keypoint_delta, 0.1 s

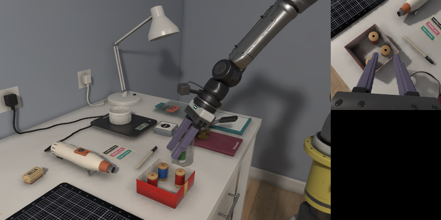R 32 342 584, -52 84 -13, -26 -1 96, 33. Camera 432, 1 37 93, 100 -3 0

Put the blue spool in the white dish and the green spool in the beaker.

R497509497492496502497497503
